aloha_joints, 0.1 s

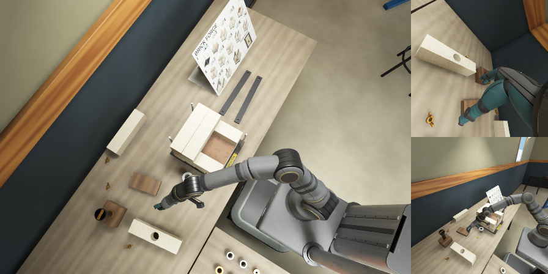R joints 9 42 46 88 -23 23 -27, 543 281 167, 17 -4 -99, 47 88 5, 81, tips 13 -10 103, 18 89 104, 3 89 105. Torso joints 581. Base. Camera 402 235 1243, 14 -23 -96, -86 -51 0
[0.150, 0.731, 0.804, 1.542, -0.407, 0.409, -0.472, 1.00, 0.013, -0.010, 0.103, 0.018, 0.089, 0.104, 0.003, 0.089, 0.105, 0.581, 0.000, 0.000, 0.000]

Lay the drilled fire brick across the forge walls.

[-0.017, 0.916, 0.820, 1.334, -0.468, 0.493, -0.595, 1.00, 0.013, -0.010, 0.103, 0.018, 0.090, 0.104, 0.004, 0.090, 0.105, 0.581, 0.000, 0.000, 0.000]
